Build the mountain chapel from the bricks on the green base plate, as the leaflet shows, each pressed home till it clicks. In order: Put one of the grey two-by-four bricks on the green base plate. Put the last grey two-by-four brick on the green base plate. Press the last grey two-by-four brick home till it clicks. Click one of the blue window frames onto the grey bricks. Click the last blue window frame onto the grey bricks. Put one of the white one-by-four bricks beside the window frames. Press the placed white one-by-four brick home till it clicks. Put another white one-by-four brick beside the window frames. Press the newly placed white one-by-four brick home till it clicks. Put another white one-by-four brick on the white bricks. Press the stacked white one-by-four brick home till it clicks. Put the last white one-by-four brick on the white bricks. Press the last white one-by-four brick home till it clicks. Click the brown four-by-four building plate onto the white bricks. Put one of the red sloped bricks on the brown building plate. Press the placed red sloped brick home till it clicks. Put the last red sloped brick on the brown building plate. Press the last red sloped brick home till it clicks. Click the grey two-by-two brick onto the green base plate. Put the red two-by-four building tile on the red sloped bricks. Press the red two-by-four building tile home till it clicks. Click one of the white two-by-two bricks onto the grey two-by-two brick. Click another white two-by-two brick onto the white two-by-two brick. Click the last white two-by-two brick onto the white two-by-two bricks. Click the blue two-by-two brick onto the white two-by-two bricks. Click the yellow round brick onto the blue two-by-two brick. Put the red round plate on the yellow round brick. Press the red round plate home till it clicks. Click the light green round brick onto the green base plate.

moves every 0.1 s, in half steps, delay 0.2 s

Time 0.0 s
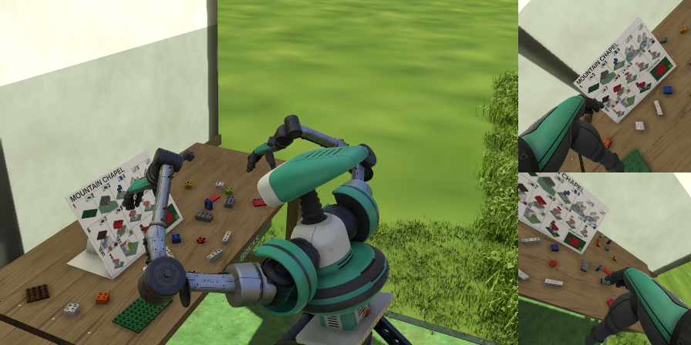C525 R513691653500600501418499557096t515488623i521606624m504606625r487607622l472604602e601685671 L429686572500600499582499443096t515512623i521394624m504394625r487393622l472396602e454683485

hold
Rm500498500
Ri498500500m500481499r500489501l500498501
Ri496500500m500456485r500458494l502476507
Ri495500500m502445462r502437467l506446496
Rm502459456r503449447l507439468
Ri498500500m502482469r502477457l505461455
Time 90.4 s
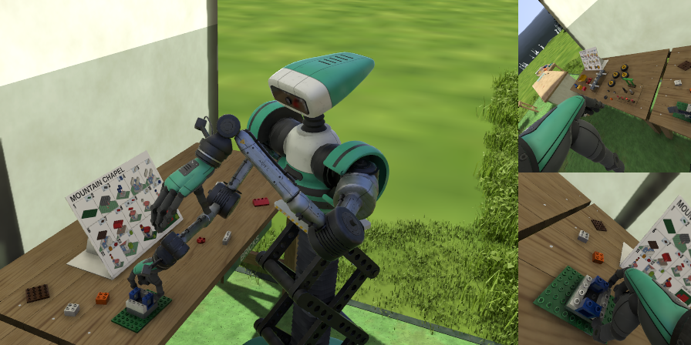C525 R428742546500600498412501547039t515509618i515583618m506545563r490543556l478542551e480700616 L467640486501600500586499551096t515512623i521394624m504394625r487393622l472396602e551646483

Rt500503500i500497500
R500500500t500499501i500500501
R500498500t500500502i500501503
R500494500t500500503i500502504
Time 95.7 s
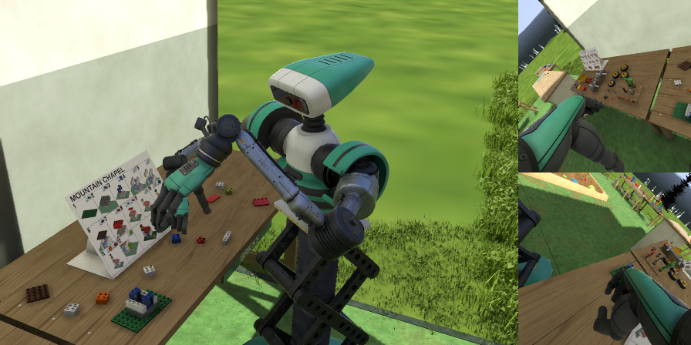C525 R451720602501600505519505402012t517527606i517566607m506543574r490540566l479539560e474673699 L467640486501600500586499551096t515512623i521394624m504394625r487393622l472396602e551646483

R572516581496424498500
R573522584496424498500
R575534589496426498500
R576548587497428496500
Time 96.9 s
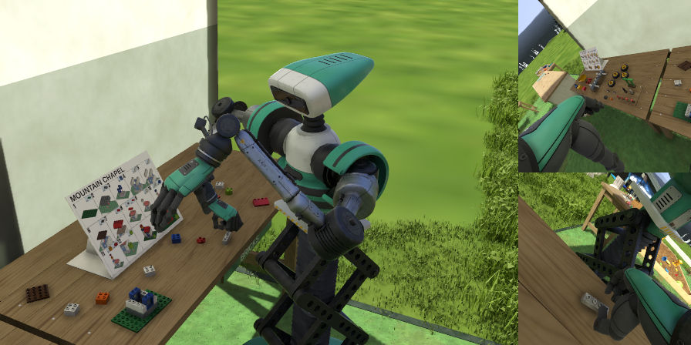C525 R482744636499600499598501479013t517527606i518566607m506543574r490540566l479539560e478656708 L467640486501600500586499551096t515512623i521394624m504394625r487393622l472396602e551646483

R498510499
R496520498
R499528497
R500526500
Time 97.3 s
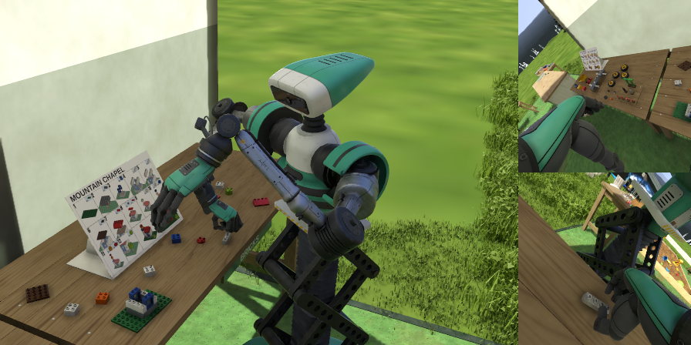C525 R482745636499600499598501479013t517527606i518566607m506543574r490540566l479539560e479657708 L467640486501600500586499551096t515512623i521394624m504394625r487393622l472396602e551646483

R500522500
R500516500t500502500i500498500
R500510500t500504500i500495500
Rt500504500
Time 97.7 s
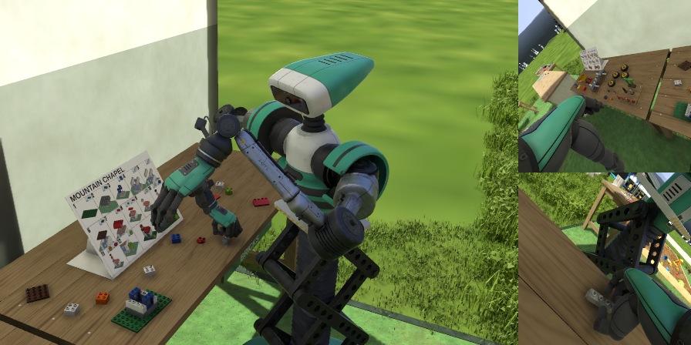C525 R481750636499600499598501479013t517527606i518566607m506543574r490540566l479539560e480663707 L467640486501600500586499551096t515512623i521394624m504394625r487393622l472396602e551646483

Rt500504500i500495500
Ri500495500
R500500500i500495500
Rt500499500i500499500
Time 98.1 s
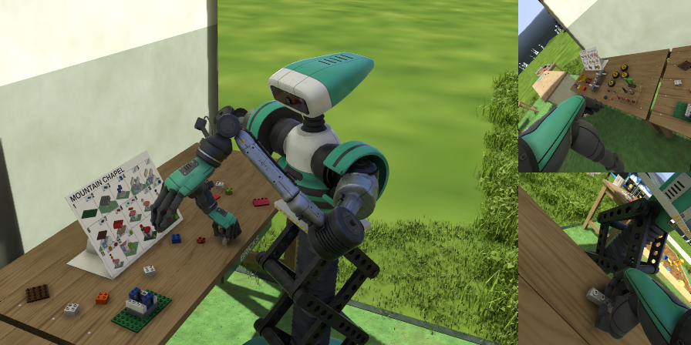C525 R481751636499600499598501479005t517532606i518561608m506543574r490540566l479539560e480664707 L467640486501600500586499551096t515512623i521394624m504394625r487393622l472396602e551646483

Rt501501499i501498498m500500499r500500499l500501499
Rt501504498i501495497m500500497r500500497l501500497
Rt501507497i501494496
Ri501494497m500500497r500500497l501501497
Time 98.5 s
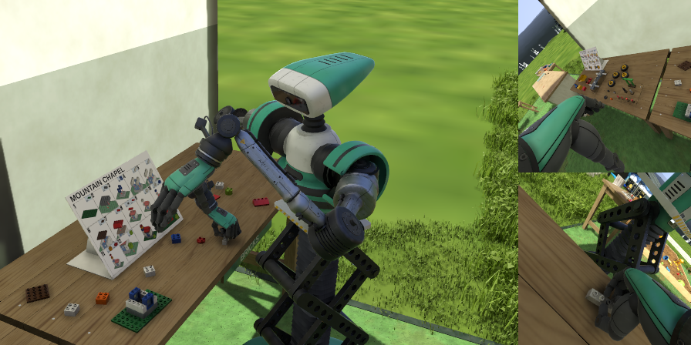C525 R481751636499600499598501479004t518532606i519559607m506543574r490540565l478539559e480664707 L467640486501600500586499551096t515512623i521394624m504394625r487393622l472396602e551646483

R500496500t500507497i501492496m500500497r500500497l501501497
R499472497m500500497r500500497
R494446488500506500500m500500497r500500497l500500498
R477432460500522500500m500500497r500500497l500500498
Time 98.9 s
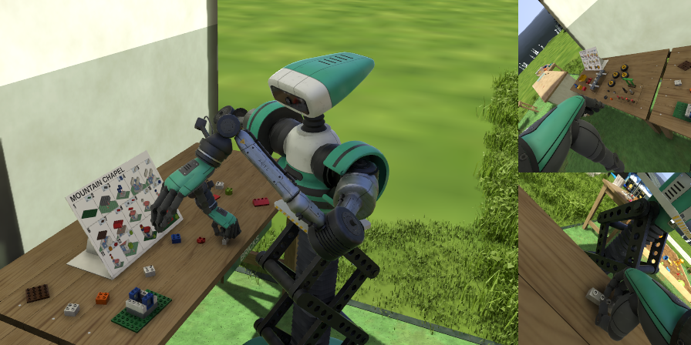C525 R481751636499600499598501479003t518533606i518559608m507544570r490540561l479540555e480664707 L467640486501600500586499551096t515512623i521394624m504394625r487393622l472396602e551646483

R458434431500540500500
R444448404498554499500m500500497r500501498l500501498
R436466392500564500500
R435482387500570500500
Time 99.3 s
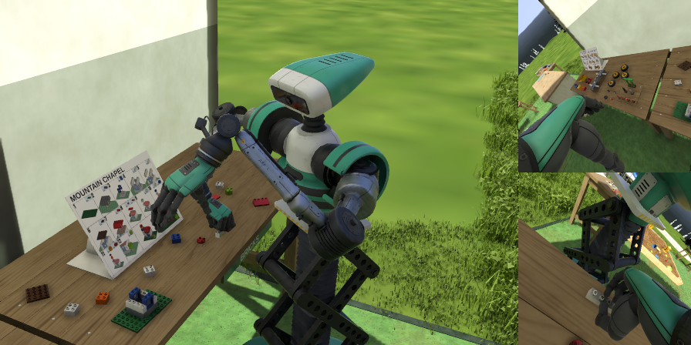C525 R477739629499600499594501465003t518533606i518559608m507544566r490540559l479540553e479661707 L467640486501600500586499551096t515512623i521394624m504394625r487393622l472396602e551646483

R434492388500572500500m500501498r499501499l500501499
R435496391499574502500
R438498393499574502500
R440500394499574502500r500502499
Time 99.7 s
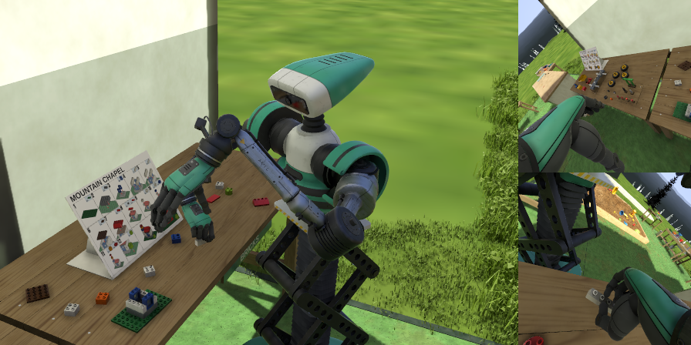C525 R463734607500600500567500426004t518533606i518559608m507544564r490541557l479541552e477679699 L467640486501600500586499551096t515512623i521394624m504394625r487393622l472396602e551646483

R438502393499574502500
R435502391499574502500
R434500388499574502500
R433500386501570503500
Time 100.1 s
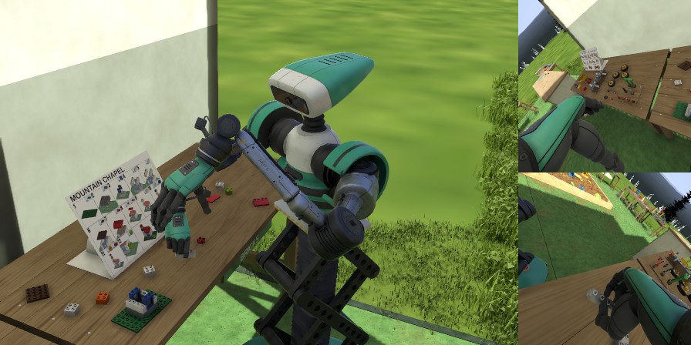C525 R451733585500600500522500402004t518533606i518559608m507545563r490543556l478542551e474691685 L467640486501600500586499551096t515512623i521394624m504394625r487393622l472396602e551646483

R434500384500566504500
R436502389500558504500
R442504403499546502500
R460514434499528502500
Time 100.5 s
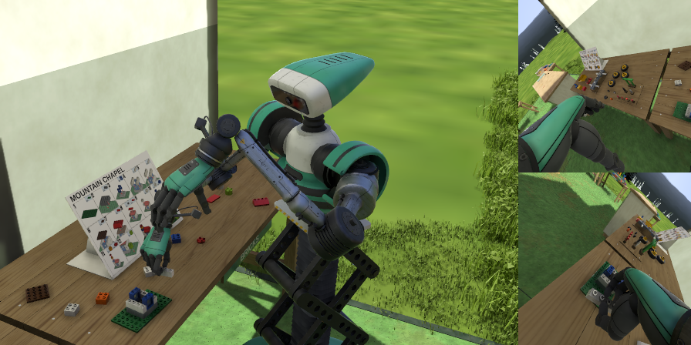C525 R435733559501600500468500405004t518533606i518559608m507545563r490543556l478542551e471700664 L467640486501600500586499551096t515512623i521394624m504394625r487393622l472396602e551646483

R480524464500514504500
R493522488
hold
R500502500
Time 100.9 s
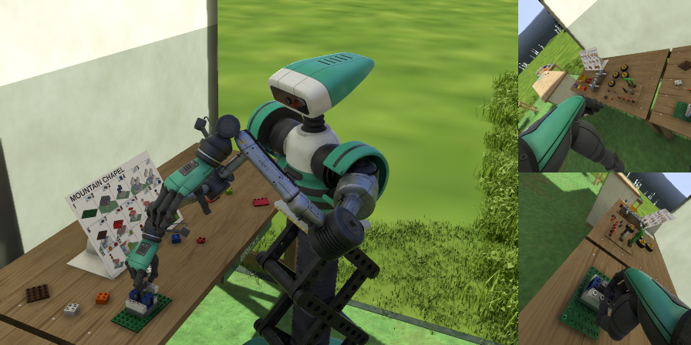C525 R428736547501600500452500412004t518533606i518559608m507545563r490543556l478542551e470701647 L467640486501600500586499551096t515512623i521394624m504394625r487393622l472396602e551646483

hold
hold
R497502496500496496500
R495502493502494492500
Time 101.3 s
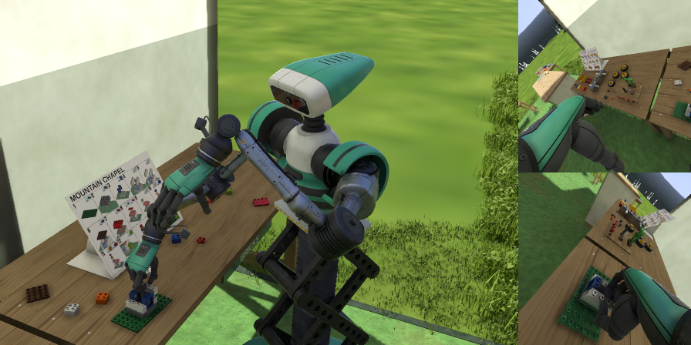C525 R428736547500600500452500412004t518533606i518559608m507545563r490543556l478542551e470701647 L467640486501600500586499551096t515512623i521394624m504394625r487393622l472396602e551646483

R495502493501494494500
R497504496
R500506500
R502506501
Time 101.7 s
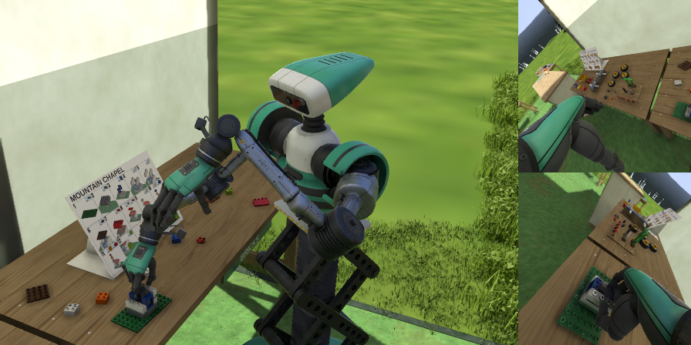C525 R427737546504600500455502411004t518533606i518559608m507545563r490543556l478542551e469700645 L467640486501600500586499551096t515512623i521394624m504394625r487393622l472396602e551646483

R502506501
R500504500t500505497i501493497
Rt500502499i500498499
Rt500499500i500501500
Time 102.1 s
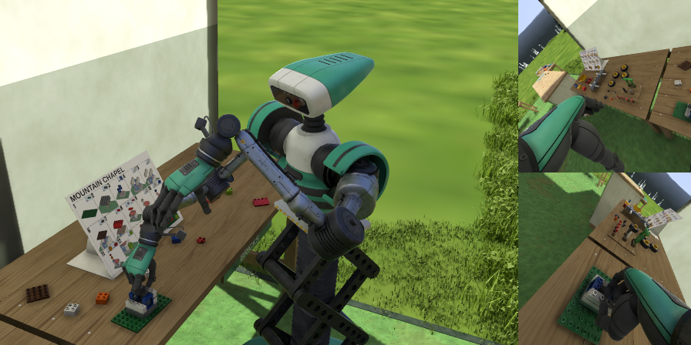C525 R427738546503600500455502411004t518533606i518559608m507545563r490543556l478542551e469701645 L467640486501600500586499551096t515512623i521394624m504394625r487393622l472396602e551646483

R500500500t500498500
R500496500t500497501i500502500
R500486500t500497501i500503500
R499474502t500498500
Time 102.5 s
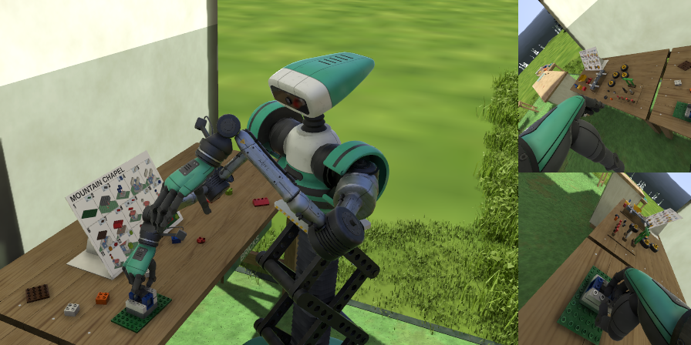C525 R427738546503600500455502411006t518532606i518560608m507545563r490543556l478542551e469701645 L467640486501600500586499551096t515512623i521394624m504394625r487393622l472396602e551646483

R499456502t500493500i499508500m500499505r500499502l500499501
R501448503t499489500i498512499m500499506r500498506l500498505
R503462504502500496500t497485505i497516503m500500506r500499504l500499504
R505486509503500495500t497484512i498517512m500500506r500499503l500499503
